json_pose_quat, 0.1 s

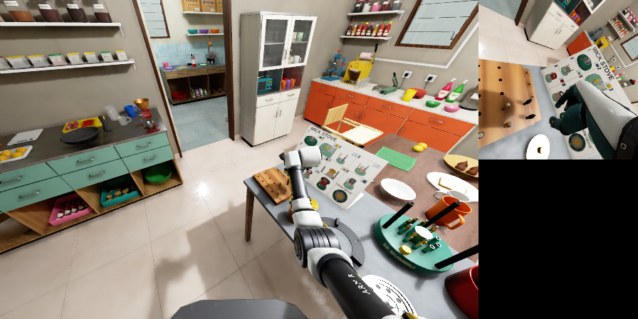R 654 -323 164, 1 -14 -99, 95 -31 5, 11, tips 15 29 124, 15 65 125, 6 44 74, -10 40 66, -21 39 59. Base. Head -1 39. Camera 82 -5 727, 77 -1 -64, -2 -100 0
{"arm": {"position": [0.654, -0.323, 0.164], "rotation": [0.057, 0.807, 0.586, -0.037], "gripper": 0.011, "thumb": [0.015, 0.029, 0.124], "index": [0.015, 0.065, 0.125], "middle": [0.006, 0.044, 0.074], "ring": [-0.010, 0.040, 0.066], "little": [-0.021, 0.039, 0.059]}, "base": [0.000, 0.000, 0.000], "head": [-0.015, 0.681]}

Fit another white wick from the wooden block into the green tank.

{"arm": {"position": [0.662, -0.278, 0.158], "rotation": [0.061, 0.769, 0.634, -0.052], "thumb": [0.016, 0.029, 0.124], "middle": [0.006, 0.044, 0.075], "ring": [-0.010, 0.041, 0.066]}}
